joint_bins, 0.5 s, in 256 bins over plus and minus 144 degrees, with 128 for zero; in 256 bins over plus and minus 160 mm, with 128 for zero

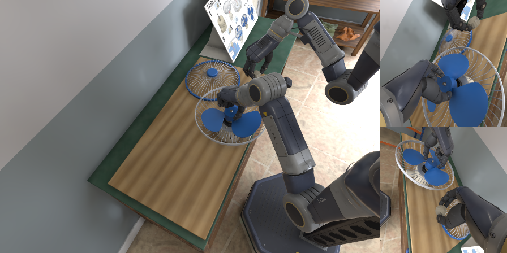R joints 34 11 -14 113 39 -105 -55, 397 -216 165, -1 0 -100, 63 77 0, 25, tips 15 26 124, 24 65 125, 6 66 125, -10 43 56, -22 41 51. L joints -22 12 -16 109 -4 -84 -1, 415 -18 156, 8 11 -99, -80 59 0, 27, tips 15 -17 124, 15 -73 125, 6 -45 63, -10 -42 56, -22 -42 51. Torso joints 671. Base. Camera 270 417 757, 34 -44 -83, -87 -48 -10

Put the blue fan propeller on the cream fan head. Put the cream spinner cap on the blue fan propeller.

128 129 128 128 129 127 128 26 128 128 128 128 128 128 128 128 128 128 128 128 128 128 128 128 127 128 127 128 129 128 31 127 130 128 128 127 128 128 128 128 128 128 128 128 128 128 128 128 128 128
